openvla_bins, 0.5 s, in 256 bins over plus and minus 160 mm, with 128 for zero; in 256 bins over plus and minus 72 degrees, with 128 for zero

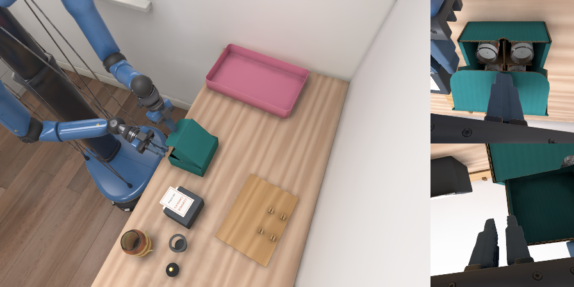R -206 32 1113, 88 47 -6, 46 -80 38, 16. L -168 -60 1113, 39 63 67, 59 -73 34, 0. Base. Camera 1123, -6 -46 -89

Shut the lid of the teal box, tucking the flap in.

132 155 97 140 97 135 0 128 128 128 128 128 128 0 128 128 128
